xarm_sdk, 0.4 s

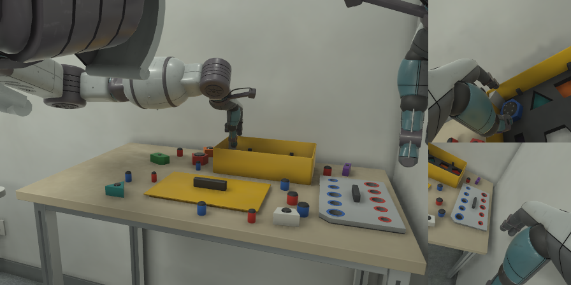R 444 -464 237, 0 0 -100, 100 0 0, 119, tips 21 -14 152, 30 130 154, 6 130 155. L 812 68 89, 16 5 -99, -92 -37 -17, 26, tips 28 -40 154, 30 -129 154, 8 -43 95. Base. Camera -99 -505 351, 79 56 -25, 58 -81 2
right.set_servo_cartesian([443.8, -463.8, 236.8, 180.0, 0.0, 90.0])
right.set_gripper_position(850)
right.move_thumb(21.3, -13.6, 151.9)
right.move_index(29.9, 129.6, 153.6)
right.move_middle(5.7, 130.2, 154.5)
left.set_servo_cartesian([811.7, 67.6, 89.4, -170.4, -0.7, -68.3])
left.set_gripper_position(186)
left.move_thumb(28.3, -39.6, 153.9)
left.move_index(29.9, -128.6, 153.9)
left.move_middle(7.8, -43.5, 94.7)
base.move(0.0, 0.0, 0.0)

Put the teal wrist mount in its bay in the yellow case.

right.set_servo_cartesian([443.9, -463.8, 236.8, 180.0, 0.0, 90.0])
left.set_servo_cartesian([811.5, 67.7, 106.9, -170.5, -0.6, -68.3])
left.set_gripper_position(173)
left.move_thumb(26.0, -42.4, 153.1)
left.move_index(30.2, -130.5, 153.5)
base.move(0.1, 0.0, 0.0)
